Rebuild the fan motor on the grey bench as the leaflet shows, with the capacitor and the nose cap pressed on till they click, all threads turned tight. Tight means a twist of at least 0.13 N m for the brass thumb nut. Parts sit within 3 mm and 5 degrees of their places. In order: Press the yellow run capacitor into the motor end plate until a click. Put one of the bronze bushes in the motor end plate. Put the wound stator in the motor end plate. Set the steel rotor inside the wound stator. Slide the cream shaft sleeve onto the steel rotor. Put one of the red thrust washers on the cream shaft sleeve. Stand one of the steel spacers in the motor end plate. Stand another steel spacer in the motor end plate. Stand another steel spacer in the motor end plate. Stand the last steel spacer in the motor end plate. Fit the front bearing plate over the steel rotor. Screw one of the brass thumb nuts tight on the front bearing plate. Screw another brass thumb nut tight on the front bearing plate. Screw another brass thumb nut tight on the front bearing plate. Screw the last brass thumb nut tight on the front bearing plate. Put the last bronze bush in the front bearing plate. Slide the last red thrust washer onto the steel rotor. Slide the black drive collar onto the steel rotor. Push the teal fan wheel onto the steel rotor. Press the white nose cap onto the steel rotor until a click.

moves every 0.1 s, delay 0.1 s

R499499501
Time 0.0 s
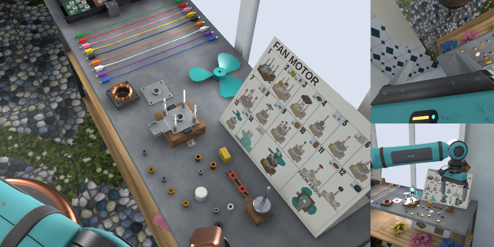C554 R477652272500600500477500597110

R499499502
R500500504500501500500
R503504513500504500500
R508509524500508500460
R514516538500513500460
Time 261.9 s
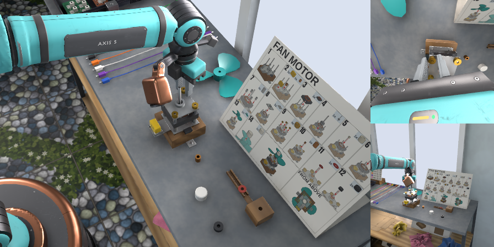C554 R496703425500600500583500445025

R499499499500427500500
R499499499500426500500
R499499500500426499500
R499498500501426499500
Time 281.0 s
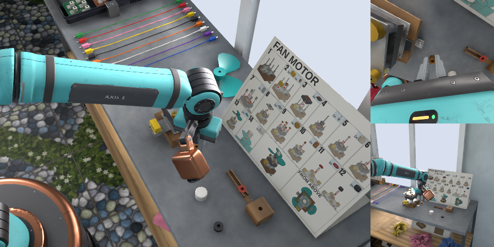C554 R505719390500600500593500463015

R487438527
R487439528
R487439528
R486441528
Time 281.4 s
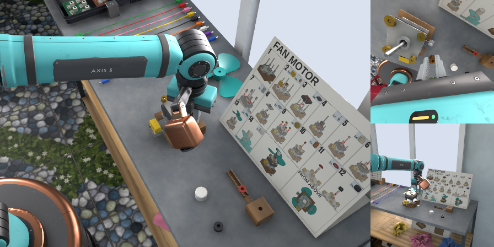C554 R501699398500600500593500463015

R485451528
R485465528
R487485527
R489499523
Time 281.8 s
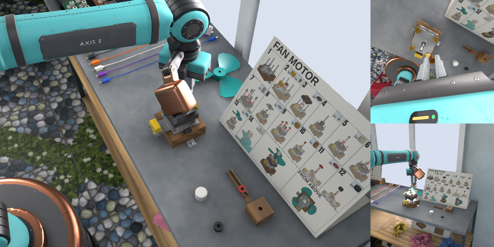C554 R496681409500600500593500463015

R492507516
R495507509
hold
hold
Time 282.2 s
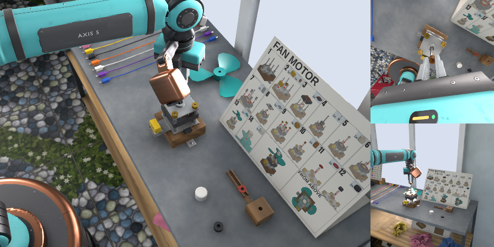C554 R494683414500600500593500463015

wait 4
R499499499
hold
hold
R499501499
R499503499
R499504499
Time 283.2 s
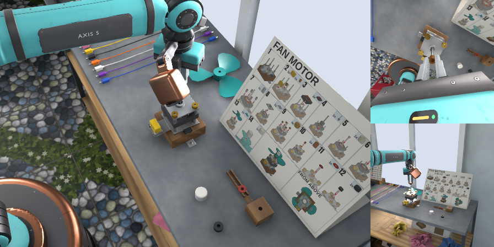C554 R494683414500600500593500463015

R499504499
R499503499
hold
hold
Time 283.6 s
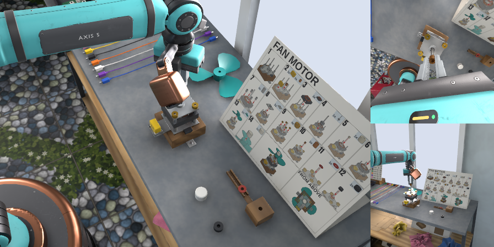C554 R494685414500600500593500463015

hold
R499503500
R499509500
R499520500
R500528499
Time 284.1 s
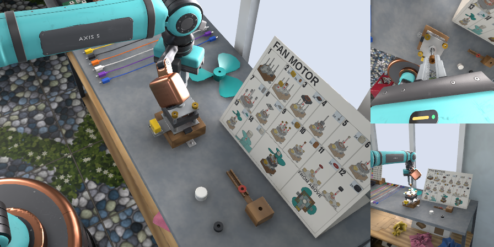C554 R494687414500600500593500463015

R500532499
R499530499
R499523500
R499514500
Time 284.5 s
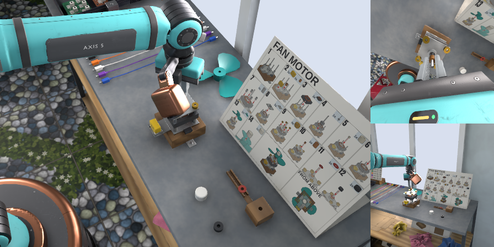C554 R494696414500600500593500463015

R499507499
R499502499
hold
hold
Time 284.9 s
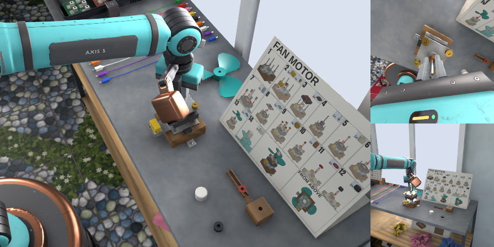C554 R494700414500600500593500463015

R499500500
R499501500
R499503499
R499503499
hold
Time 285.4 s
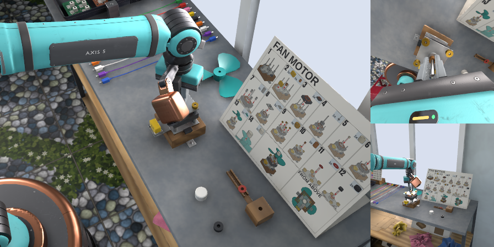C554 R494701414500600500593500463015

hold
hold
hold
R500499500500500500510
R500499500500500500508
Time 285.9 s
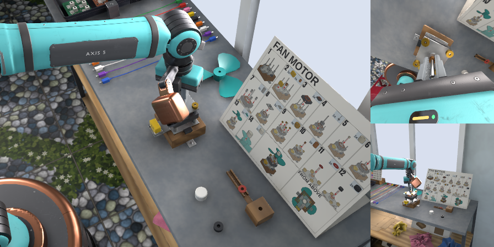C554 R494702414500600500593500463018

hold
R499499499
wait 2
R499496499
R499492499
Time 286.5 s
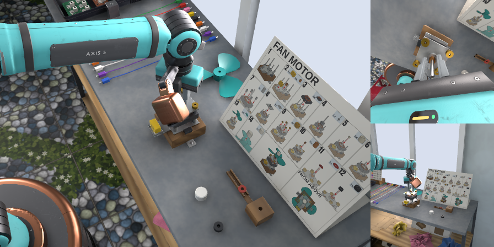C554 R494702414500600500593500463023

R499481499
R500468499
R501452498500499500500
R501443497500498500500
